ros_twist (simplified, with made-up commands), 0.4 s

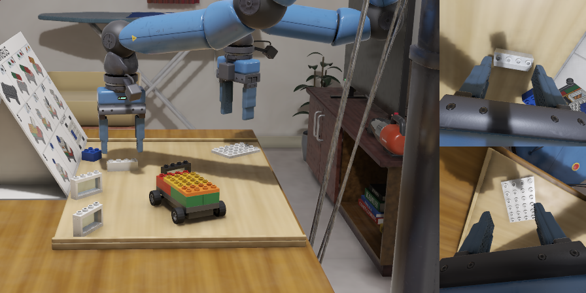R 273 -220 104, 0 0 -100, -60 80 0, 62. L 529 -72 63, 0 0 -100, 99 15 0, 62. Base. Camera 450 1410 482, -8 -96 -27, -100 8 2

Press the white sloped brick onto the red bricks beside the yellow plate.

right_twist: {linear: {x: 0.000, y: 0.000, z: 0.000}, angular: {x: 0.00, y: 0.00, z: 0.00}}
right_gripper: {position: 0.062}
left_twist: {linear: {x: 0.002, y: 0.001, z: -0.015}, angular: {x: 0.00, y: 0.00, z: 0.00}}
left_gripper: {position: 0.062}
cmd_vel: {linear: {x: 0.000, y: 0.000}, angular: {z: 0.000}}
